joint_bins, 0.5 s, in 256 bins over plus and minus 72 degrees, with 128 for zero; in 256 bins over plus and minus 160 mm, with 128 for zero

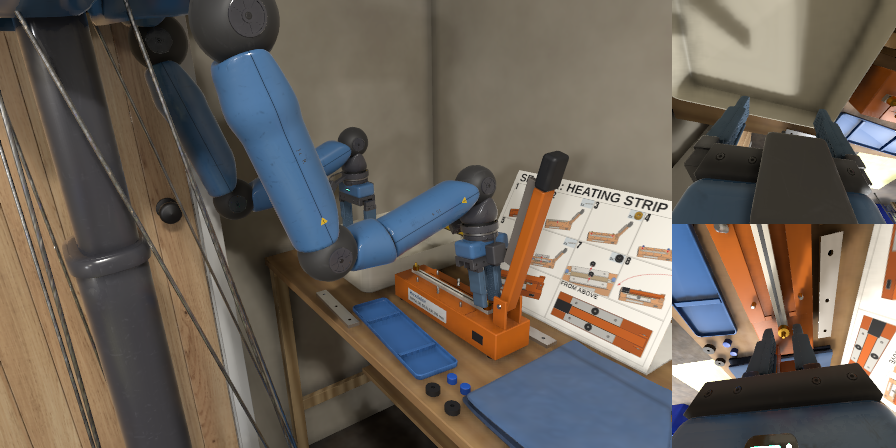R joints 4 10 95 -10 -105 87, 492 -283 874, -1 -17 -98, 100 -6 0, 26. L joints -12 10 103 0 -113 12, 478 134 913, 0 0 -100, 0 -100 0, 94. Torso joints 733. Base. Camera -166 -844 1347, 48 81 -34, 84 -53 -8

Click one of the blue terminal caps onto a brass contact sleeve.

129 117 149 127 119 125 79 128 128 128 128 128 128 255 128 128 128 128
